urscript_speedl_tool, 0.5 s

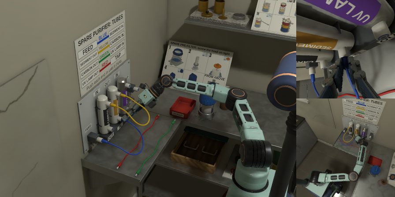R -108 1072 1474, -73 64 -24, 33 64 69, 14. Base. Camera 1189, 0 54 84, 100 0 0

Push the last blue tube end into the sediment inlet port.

speedl(in_tool([-0.002, 0.000, -0.002, -0.01, -0.01, 0.00]), a=5)
rq_move(207)
set_base([0.000, 0.000, 0.000])
